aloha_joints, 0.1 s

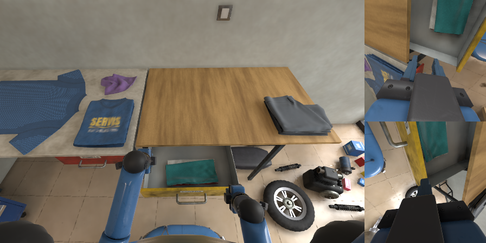R joints -2 -39 134 -1 -64 -88, 313 -211 814, 51 0 -86, 86 0 51, 0. L joints -14 -12 131 -6 -94 -77, 428 150 881, 44 -1 -90, -90 0 -44, 40. Torso joints 657. Base. Head 0 52. Camera 105 0 1577, 62 0 -78, 0 -100 0
[-0.252, -0.203, 2.283, -0.106, -1.634, -1.349, 0.42, -0.033, -0.683, 2.339, -0.016, -1.124, -1.540, 0.00, 0.657, 0.000, 0.000, 0.000, -0.001, 0.902]

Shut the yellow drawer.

[-0.252, -0.203, 2.284, -0.106, -1.634, -1.349, 0.42, -0.036, -0.718, 2.295, -0.020, -1.018, -1.533, 0.00, 0.657, 0.000, 0.000, 0.000, -0.003, 0.903]
